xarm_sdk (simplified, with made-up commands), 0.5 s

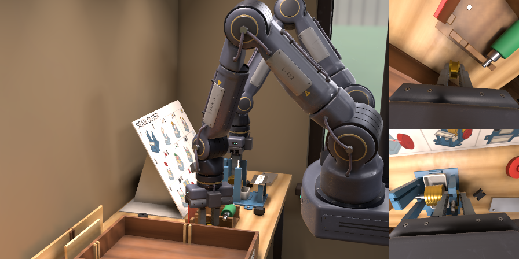R 393 -177 73, 1 0 -100, 0 -100 0, 29. L 395 185 23, 0 0 -100, -84 -55 0, 20. Base. Camera 105 1397 552, 26 -94 -21, -96 -27 2
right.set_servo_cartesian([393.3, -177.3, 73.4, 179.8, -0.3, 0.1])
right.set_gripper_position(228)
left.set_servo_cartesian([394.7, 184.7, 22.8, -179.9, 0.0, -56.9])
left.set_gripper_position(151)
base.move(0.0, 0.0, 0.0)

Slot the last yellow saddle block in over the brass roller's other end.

right.set_servo_cartesian([393.3, -177.0, 99.6, 179.9, -0.4, 0.1])
right.set_gripper_position(205)
left.set_servo_cartesian([395.0, 181.3, 50.9, -179.9, 0.0, -56.1])
left.set_gripper_position(4)
base.move(-0.2, -0.1, 0.0)
